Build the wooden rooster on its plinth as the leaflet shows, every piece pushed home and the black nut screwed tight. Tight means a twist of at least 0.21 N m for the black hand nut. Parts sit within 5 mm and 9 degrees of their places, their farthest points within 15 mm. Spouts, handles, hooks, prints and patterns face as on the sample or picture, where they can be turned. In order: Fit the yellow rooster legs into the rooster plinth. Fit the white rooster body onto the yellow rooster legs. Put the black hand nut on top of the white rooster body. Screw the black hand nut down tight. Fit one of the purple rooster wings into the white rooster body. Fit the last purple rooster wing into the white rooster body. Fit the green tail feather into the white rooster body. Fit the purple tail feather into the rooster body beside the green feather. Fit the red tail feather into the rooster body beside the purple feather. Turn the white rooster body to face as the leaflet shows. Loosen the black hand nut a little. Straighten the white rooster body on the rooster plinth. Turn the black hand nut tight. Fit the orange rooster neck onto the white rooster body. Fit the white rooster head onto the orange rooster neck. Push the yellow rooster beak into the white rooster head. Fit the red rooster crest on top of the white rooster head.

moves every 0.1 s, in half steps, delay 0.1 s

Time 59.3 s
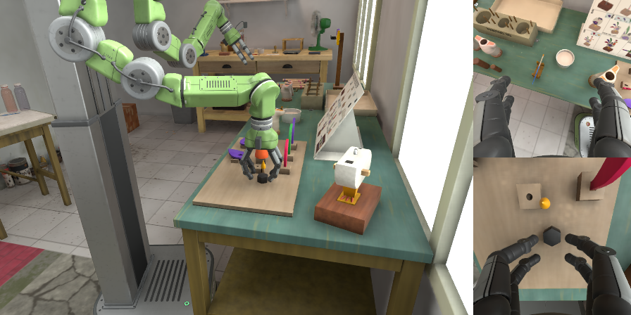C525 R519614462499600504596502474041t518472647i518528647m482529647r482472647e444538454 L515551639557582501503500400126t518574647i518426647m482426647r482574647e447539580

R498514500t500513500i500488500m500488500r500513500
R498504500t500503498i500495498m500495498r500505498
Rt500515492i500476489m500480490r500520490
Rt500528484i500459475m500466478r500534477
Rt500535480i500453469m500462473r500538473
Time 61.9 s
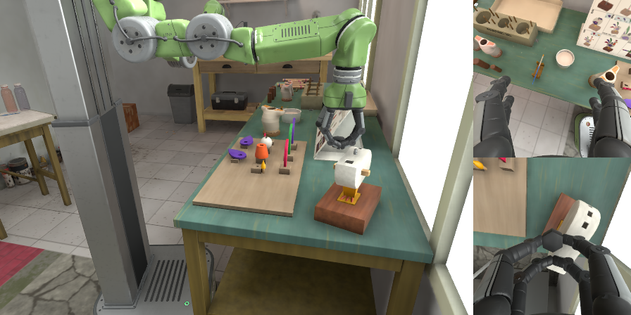C525 R567576429499600501599501490023t518482646i518521646m482505640r482496641e491513442 L515551639557582502503500400126t518574647i518426647m482426647r482574647e447539580

R533492474498496498500
R515502487
R504500494500500498500
hold
hold
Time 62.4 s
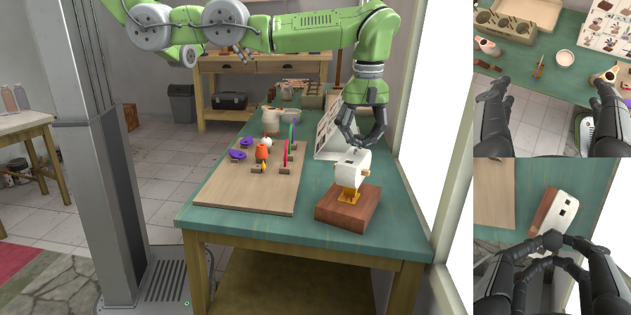C525 R575574424500600500600500492023t518482646i518521646m482505640r482496641e499507439 L515551639557582502503500400126t518574647i518426647m482426647r482574647e447539580

hold
R498498500
R498504500502500500500
R496510500506500500500
R494516500506500500500
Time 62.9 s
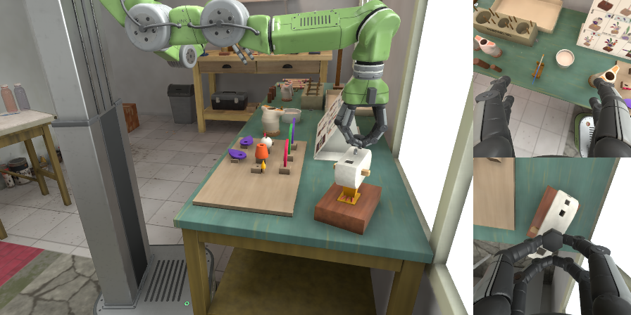C525 R575575424500600501600500492023t518482646i518521646m482505640r482496641e499507439 L515551639557582502503500400126t518574647i518426647m482426647r482574647e447539580

R496518498504500500500
R496518498
R496516498
R498510500
R498504500
